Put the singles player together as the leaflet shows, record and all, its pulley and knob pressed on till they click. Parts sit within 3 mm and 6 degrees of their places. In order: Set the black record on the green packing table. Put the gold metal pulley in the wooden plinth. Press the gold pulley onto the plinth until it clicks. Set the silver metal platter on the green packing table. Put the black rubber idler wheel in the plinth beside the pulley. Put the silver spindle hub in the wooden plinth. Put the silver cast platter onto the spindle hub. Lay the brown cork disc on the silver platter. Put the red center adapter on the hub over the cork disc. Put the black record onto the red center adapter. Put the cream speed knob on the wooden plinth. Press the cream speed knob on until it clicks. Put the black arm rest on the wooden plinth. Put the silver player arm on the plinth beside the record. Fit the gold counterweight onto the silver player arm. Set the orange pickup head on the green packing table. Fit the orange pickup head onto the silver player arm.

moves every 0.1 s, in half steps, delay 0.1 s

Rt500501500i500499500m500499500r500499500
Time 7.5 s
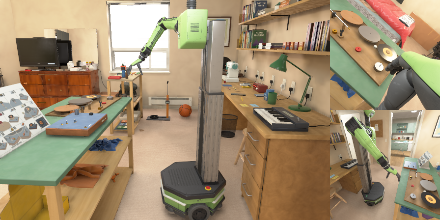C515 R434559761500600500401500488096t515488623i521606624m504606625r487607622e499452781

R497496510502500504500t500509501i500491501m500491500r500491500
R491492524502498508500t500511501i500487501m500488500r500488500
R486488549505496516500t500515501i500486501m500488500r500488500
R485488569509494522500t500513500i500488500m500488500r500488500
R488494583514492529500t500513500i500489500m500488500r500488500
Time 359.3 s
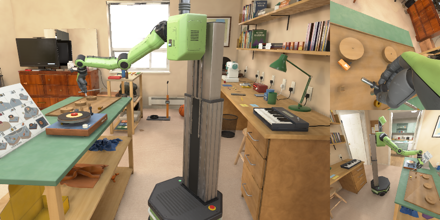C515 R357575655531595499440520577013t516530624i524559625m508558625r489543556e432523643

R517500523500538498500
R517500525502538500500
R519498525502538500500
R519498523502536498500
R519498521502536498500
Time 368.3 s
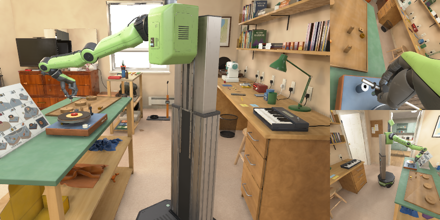C515 R355572596518597484565500576013t514530624i522559625m504557625r489543556e400507569

R501516510506482500500
R501520512506476502500
R505526514508472500500
R507526514508472500500
R508524510506472498500
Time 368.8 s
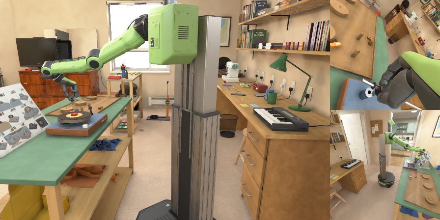C515 R355577600520598494549495587013t514530624i522559625m504557625r489543556e405516572

R510520505506476498500
R510518503504480498500
R508514502504484498500
R506510500502488498500
R506506500502492498500
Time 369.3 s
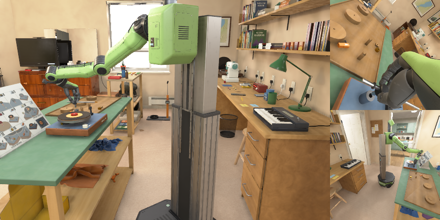C515 R358582601522597502532491594013t514530624i522559625m504557625r489543556e412525576

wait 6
R500498500
hold
hold
hold
R500504500500498500500t501528489
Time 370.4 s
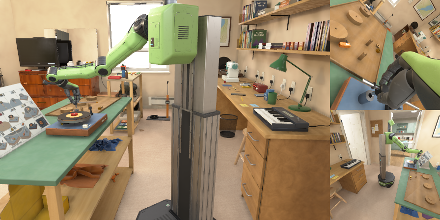C515 R358582602523597503530490595013t514530624i522559625m504557625r489543556e413526577

R500508500498498500500
R500510498
R500508498498500500500
R500508498
R500508500
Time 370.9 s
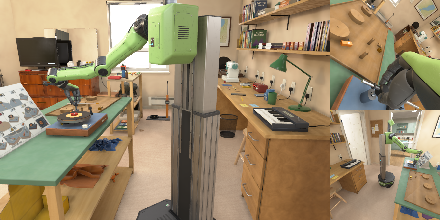C515 R358584601523597502529491595013t513530624i522559625m504557625r489543556e413526577

R500508500
R502506500
hold
R500502500
hold
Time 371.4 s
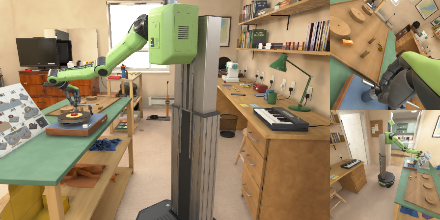C515 R358586601523597502529491595013t513530624i522559625m504557625r489543556e413527576

hold
R500504498500500500500
R500510500498498500500
R500514500
R500514500
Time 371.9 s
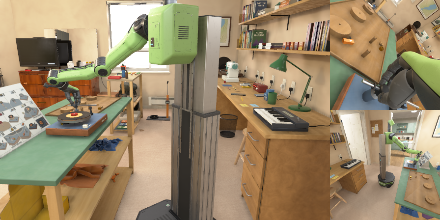C515 R358587602523597501528492596013t513530624i522559625m504557625r489543556e413527576

R500514500500500502500
R500512498
R500508498
hold
hold
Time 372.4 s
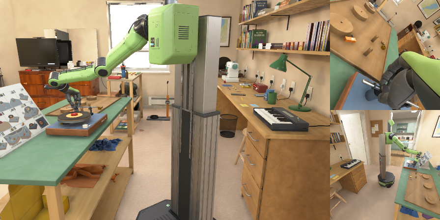C515 R358590602522598501528493596013t513530624i522559625m504557625r489543556e413527575

hold
Rt501515495i499492497m501492496
Rt501500500i500499500m500499500
Rt500498500i500502500m500501500
Rt500497500i500503500m499502500
Rt500497500i499503500m500503500
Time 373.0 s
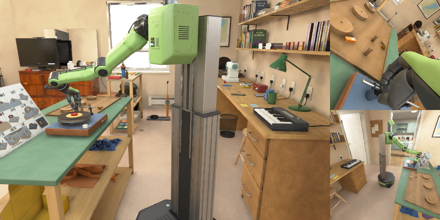C515 R358590602522598501528493596016t513529624i523560625m504559626r489543556e413527575

Rt500493500i500508500m500510500r500499502
R500500500t501496500i501508500m501512499r500499505
Ri501506500m502509499
Rt502500500i501502500m502503500r500499505
Rr501499505
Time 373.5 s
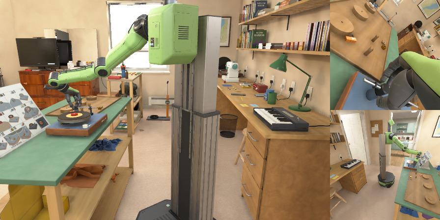C515 R358590601522598501528493596032t514523624i523570625m505571625r489542560e413527575

R500494500m501498500
R498484500m500499500r500499504
R496472500r500499502
R496466500502502498500
R496464500
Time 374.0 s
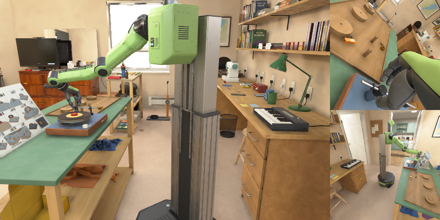C515 R358587601522598501528492596032t515523624i523570625m506570625r490540566e413527576

R494464500500502498500
R494468502
R494476502498502498500
R496484502
hold
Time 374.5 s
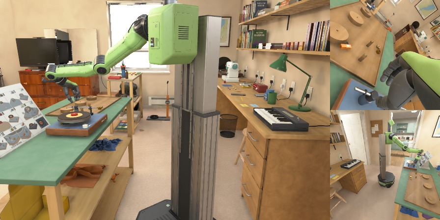C515 R356579602524597501530492595032t515523624i523570625m506570625r490540566e411524577

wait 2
R500500500
hold
Rt500497501i500505501m500496498
Rt500486502i498517502m499483487
Rt500474501i496527501m499474467
Rt500470498i495529497m500480461
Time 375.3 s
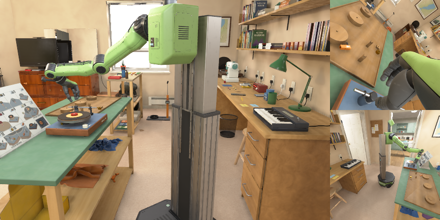C515 R356578602524597500530492595036t515519625i523576627m506564622r490540566e411523577

Rt500477497i494519496m501491469
Ri495509497m501499481
Ri497503499m501499490
Rm500500495
Rt500501500i499497501m500500498
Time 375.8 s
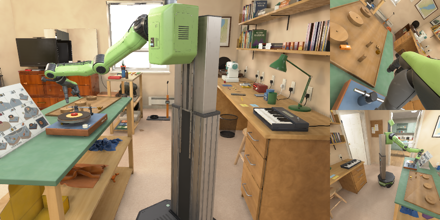C515 R356578602524597500530492595072t515488623i515606624m506544576r490540566e411523577

R496502506500496502500t500509502i500489502
R489506515498486502500t500513501i500489501
R479508527498474504500t500515501i500487500
R470508538500462506500t500512500i500489500
R462508544502452506500t500512500i500488500
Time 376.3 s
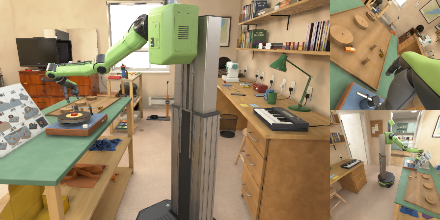C515 R354579605522597502521494598053t515500624i515593625m506544574r490540566e412523579

R458506546504446506500t500512500i500487500
R456502544506442506500t500512500i500488500
R454498540510442503500t500510500i500495500
R456494534512442501500t500498500
R457490528514442501500t501505499i501491499m500500499r500500499
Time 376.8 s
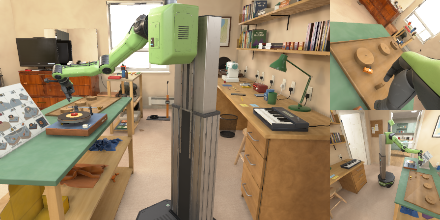C515 R343580617515598515474489596027t515517625i515575625m506544574r490540566e417524587

R459488522516442501500t500502500i500497500m500499500r500500501
R461486516516444499500t501509499i501492499m500500499r500500499
R463484512518444499500t501520496i502483496m500500497r500500497
R462484508520444499500t499500500i499502500m500501500r499500500
R466484504522444499500t499495501r500500501
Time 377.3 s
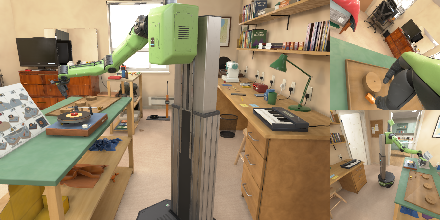C515 R332577623503594533430478568013t516526623i516565624m506543573r490540565e422524595

R468486498522446499500t499489502m500500502
R472486491522446499500
R473488487524446499500
R477488483524446499500
R481488481526448499500
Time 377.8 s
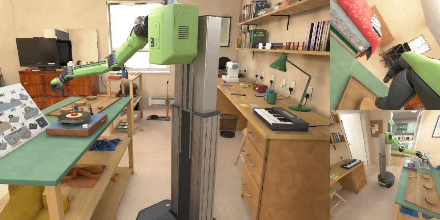C515 R323573623484586549407470521022t515521624i515572625m506544574r490540566e426522601

R485490475526448499500
R487494473526448501500
R488494469524446503500
R494496464524446503500
R500496462526446503500
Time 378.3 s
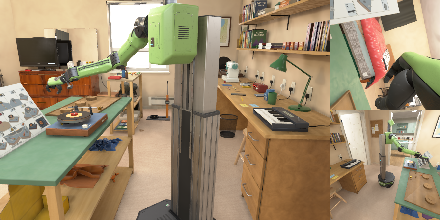C515 R318570617459573554409471469023t515521624i515572625m506544574r490540566e430519607

R504496460526448505500
R508496458524448507500
R512498453524448507500
R518496453524446509500
R524496451523446511500
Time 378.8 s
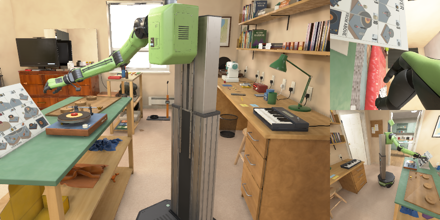C515 R318569606432558544436481426023t515521624i515572625m506544574r490540566e433517611

R530496450521446511500
R535498448521448513500
R538496452519450513500
R538496458515456513500
R534496464511462511500
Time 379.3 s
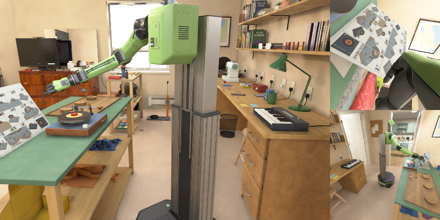C515 R325567592411543516479493402023t515521624i515572625m506544574r490540566e436514615

R531496470508470510500
R525496479506476506500
R519496485504484504500
R512498491502490504500
R504498496500496502500
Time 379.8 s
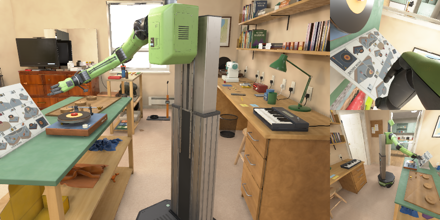C515 R332566584407536495505500400023t515521624i515572625m506544574r490540566e437511617

hold
hold
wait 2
B500500499
B501500491
B501500478
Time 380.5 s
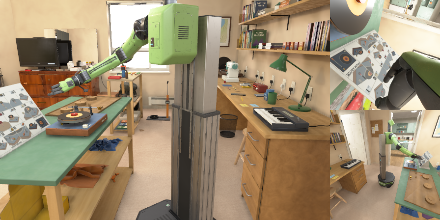C515 R332566584407535494507500400023t515521624i515572625m506544574r490540566e437511617

R502500502 B502500462
R502500504 B503500449
B505500437
R500500502 B505500430
B505500424
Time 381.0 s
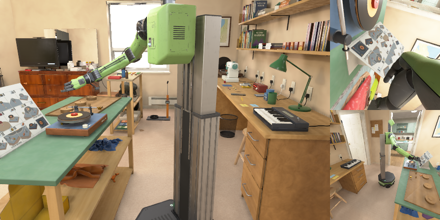C515 R343566613407535510490500401023t515521624i515572625m506544574r490540566e450511626

B505500423
R502500500 B505500424
B505500430
B505500438
B504500448
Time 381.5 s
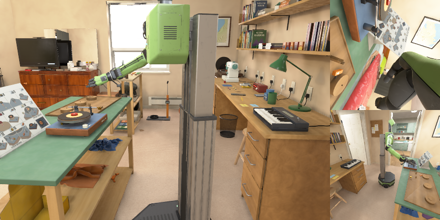C515 R370566654413535534464500407023t515521624i515572625m506544574r490540566e477511639

B503500461
R498498496 B501500477
hold
R498498496
hold
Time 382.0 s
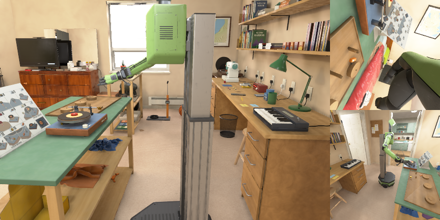C515 R383566667416535542455500411023t515521624i515572625m506544574r490540566e490511642

hold
hold
hold
R500502500
R500512498e500512500
R500528498e500530500
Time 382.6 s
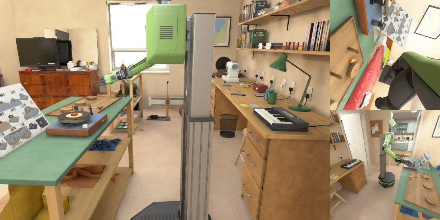C515 R382566667416535542455500411023t515521624i515572625m506544574r490540566e490511642

R500546500e500544498
R498554502e502554496
R498556502e502554496
R498550500e500548498
R498538500e498538504
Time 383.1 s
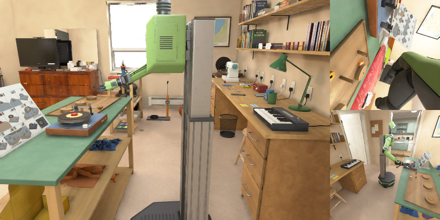C515 R383579667417535543454500411023t515521624i515572625m506544574r490540566e490522642

R498520500e498522504
hold
hold
hold
hold
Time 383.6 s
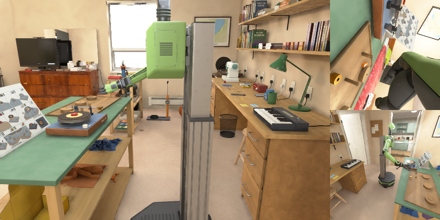C515 R382582667416535542455500411023t515521624i515572625m506544574r490540566e490527642

R498516500500506502500
R496534502500514502500
R496552498500522502500
R494560494502524500500
R495556488502522500500
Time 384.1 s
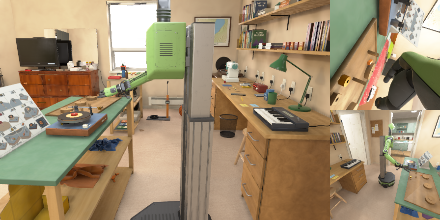C515 R382590667421534551446500416023t515521624i515572625m506544574r490540566e490534639

R495548488500518500500
R495536490498514498500
R498524492
R500510494500504500500
hold
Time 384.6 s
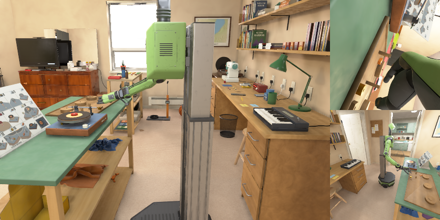C515 R381600665428535560436500423023t515521624i515572625m506544574r490540566e489545632

hold
R496510508500508500500
R491522516502514502500
R487532517500518502500
R485534515500518500500
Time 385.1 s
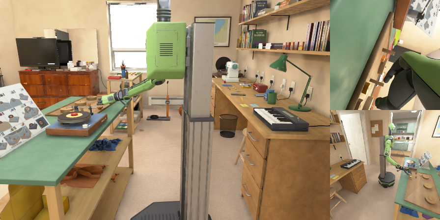C515 R380603667432534565431500428023t515521624i515572625m506544574r490540566e488548630

R485530513500514500500
R487524511500512500500
R490520507500510500500
R492516504
R496510502500504500500
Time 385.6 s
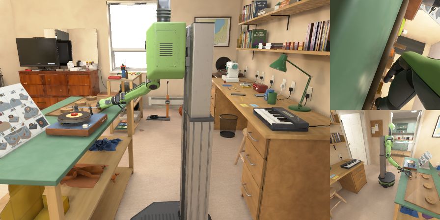C515 R377610670440535572423500436023t515521624i515572625m506544574r490540566e480554623

R498502502
hold
Rt500505500i500497500
Ri500496500
Rt500505500i500496500
Rt500504500i500496500
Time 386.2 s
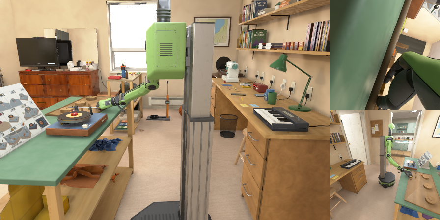C515 R377611671441535573423500437017t515525624i515570625m506543574r490540566e479555622

Rt500504500i500496500
Rt500504500i500496500
Rt500504500i500495500
Rt500500499i500499500
Rt501506498i501494498m500500499r500500499
Rt501512496i502488496m500500497r500500497
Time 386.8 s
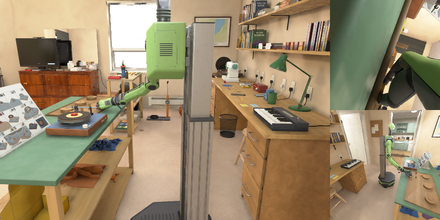C515 R377611671441535573423500437012t515528624i515566626m506543574r490540566e479555622

Rt501516496i502485495
Rt501515496i502486496m500500497r500500497
Rm500500497r500500497
Rm500500497
Rm500500497r500500497
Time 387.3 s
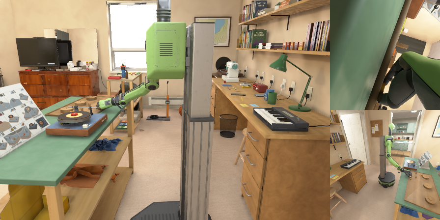C515 R377611671441535573423500437009t515530624i516565625m506544569r490540561e479555622

R500498500m500500497r500501497
R500486500502498500500
R500470500502496500500m500500497r500501498
R502458502500494500500
R504450502500492500500m500501497r500501498
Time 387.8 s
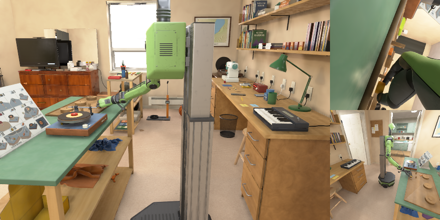C515 R376607671439534572424500435010t515530624i516565625m507544565r490542557e480554624

R504436508500488502500
R503424510500486502500
R503422510500484502500
R502430506498482500500
R506446502490484499500
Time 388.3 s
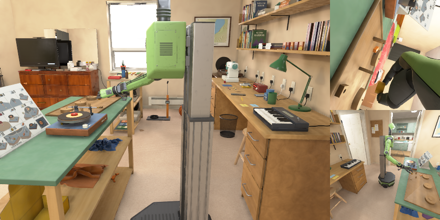C515 R377590673431534564432500427010t515530624i516565625m507545563r490542556e486541635

R512464499482488497500
R518476503474492497500
R526488505468494496500
R530498506462496494500
R530502506462500492500
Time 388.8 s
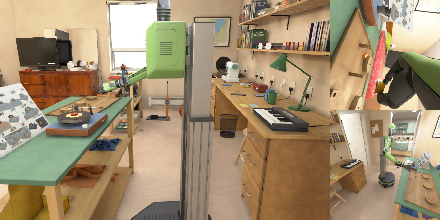C515 R381583673427548549439485422010t515530624i516565625m507545563r490542556e488528642

R532506508462502492500
R532506508462502492500
R534504508462502492500
R534502506461502490500
R536500506461504490500
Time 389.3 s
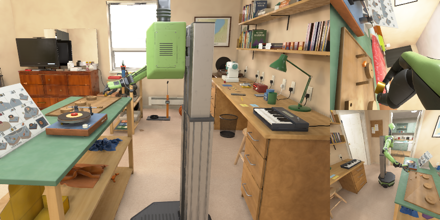C515 R390585674432567529436464432010t515530624i516565625m507545563r490542556e489525644

R538498506463504488500
R538496504463504488500
R538494502463504488500
R538492504463504486500
R538490504463504486500
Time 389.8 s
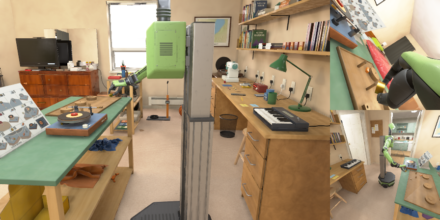C515 R400585675441580506429451449010t515530624i516565625m507545563r490542556e490522645

R538490502463504484500
R536486502463504484500
R536484504465504484500
R536484502465504484500
R534484502469504486500
